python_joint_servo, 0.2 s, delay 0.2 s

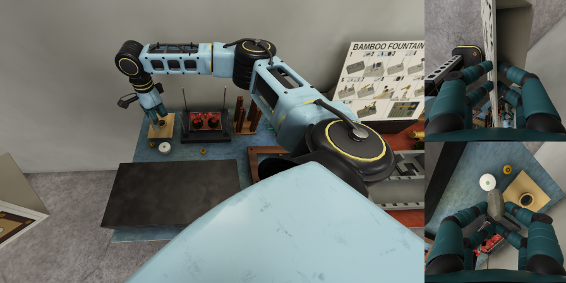R joints 85 32 -87 80 85 -89 48, 547 -149 194, 1 0 -100, 100 1 1, 20, tips 19 -17 130, 19 20 131, -19 6 126, -19 -5 127. L joints 152 54 -128 70 -64 116 10, 442 421 514, 0 0 -100, 100 0 0, 0, tips 19 4 130, 19 -10 129, -19 -9 130, -19 5 130. Torso joints 752. Base. Head -41 57. Camera 108 -44 639, 41 -36 -84, -65 -76 0
right.servo_j([1.488, 0.562, -1.526, 1.404, 1.491, -1.546, 0.835])
right.gripper.move(0.020)
right.move_thumb(0.019, -0.017, 0.130)
right.move_index(0.019, 0.020, 0.131)
right.move_middle(-0.019, 0.006, 0.126)
right.move_ring(-0.019, -0.005, 0.127)
left.servo_j([2.661, 0.935, -2.239, 1.223, -1.110, 2.019, 0.179])
left.gripper.move(0.000)
left.move_thumb(0.019, 0.004, 0.130)
left.move_index(0.019, -0.010, 0.129)
left.move_middle(-0.019, -0.009, 0.130)
left.move_ring(-0.019, 0.005, 0.130)
torso.move(0.752)
base.move(0.000, 0.000, 0.000)
head.move(-0.711, 0.991)

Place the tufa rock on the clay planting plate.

right.servo_j([1.542, 0.802, -1.523, 1.393, 1.539, -1.589, 0.257])
right.gripper.move(0.006)
right.move_thumb(0.018, 0.004, 0.120)
right.move_index(0.019, -0.016, 0.111)
right.move_middle(-0.019, -0.013, 0.115)
right.move_ring(-0.019, 0.014, 0.115)
left.servo_j([2.661, 0.932, -2.238, 1.218, -1.109, 2.021, 0.177])
left.move_thumb(0.019, -0.002, 0.127)
left.move_index(0.019, 0.004, 0.122)
left.move_middle(-0.019, 0.008, 0.121)
left.move_ring(-0.019, -0.011, 0.121)
torso.move(0.751)
head.move(-0.709, 0.991)
